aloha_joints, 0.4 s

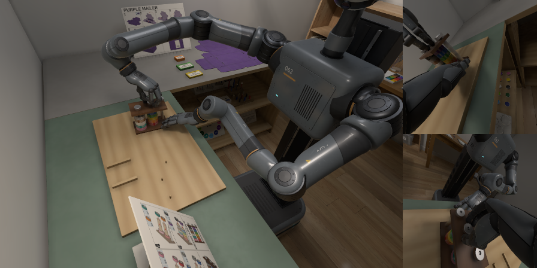R joints 84 65 -81 67 134 -105 -116, 565 -315 139, 1 1 -100, -74 67 0, 30, tips 16 24 123, 26 70 125, 6 70 125, -13 40 66. L joints 58 14 -77 101 26 -66 56, 447 -220 5, 4 -4 -100, -69 72 -6, 28, tips 58 -103 74, 33 -143 96, 6 -153 101, -22 -144 97. Torso joints 572. Base. Camera 707 388 660, -34 -62 -71, -90 44 5
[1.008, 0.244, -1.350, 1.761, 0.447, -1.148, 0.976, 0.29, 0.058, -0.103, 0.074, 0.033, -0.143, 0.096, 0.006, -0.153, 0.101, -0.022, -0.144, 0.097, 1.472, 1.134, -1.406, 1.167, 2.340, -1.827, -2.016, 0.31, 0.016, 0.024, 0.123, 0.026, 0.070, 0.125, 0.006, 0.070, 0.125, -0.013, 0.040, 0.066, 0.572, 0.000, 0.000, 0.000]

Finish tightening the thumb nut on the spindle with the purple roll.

[1.021, 0.229, -1.348, 1.729, 0.514, -1.168, 0.952, 0.14, 0.059, -0.103, 0.074, 0.033, -0.144, 0.096, 0.004, -0.136, 0.117, -0.022, -0.144, 0.097, 1.470, 1.131, -1.405, 1.161, 2.337, -1.827, -2.014, 0.24, 0.016, 0.028, 0.123, 0.026, 0.066, 0.125, 0.006, 0.066, 0.125, -0.013, 0.041, 0.066, 0.571, 0.000, 0.000, 0.000]
